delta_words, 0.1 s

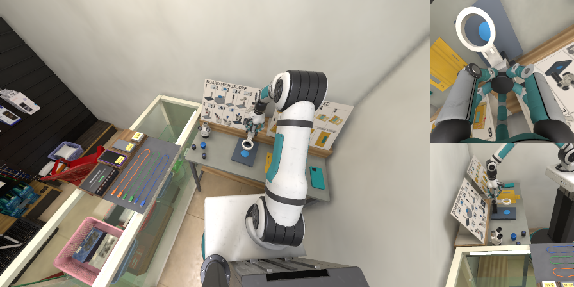R 253 732 631, 1 100 0, 29 0 96, 36, tips 0 -26 146, 25 -8 146, 15 22 146, -15 21 146, -25 -7 146. Base. Camera 927, 0 82 57, 100 0 0

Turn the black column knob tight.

R up 1 cw 26 tipleft 1 close 15t500522488i472511482m485476484r517477483l530507482 B500500500
